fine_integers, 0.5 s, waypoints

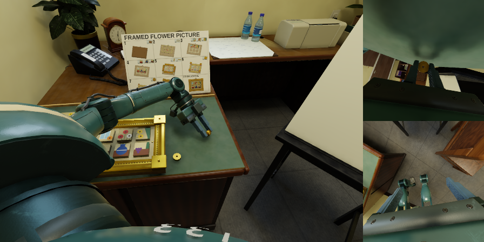R 373 -185 1047, 0 0 -100, 0 -100 0, 110. L 522 254 786, -4 -77 -63, 100 -4 -1, 25. Base. Head 37 43. Camera 95 50 1274, 58 44 -68, 61 -80 0
37328,-18461,104718,-31416,-2,5,11000,52195,25366,78637,17352,16709,-8363,2512,0,0,0,6503,7502

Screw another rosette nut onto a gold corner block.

37318,-18472,104699,-31414,-6,11,11000,52303,24951,79600,20715,19991,-3893,0,-4,-11,-1,6477,7503
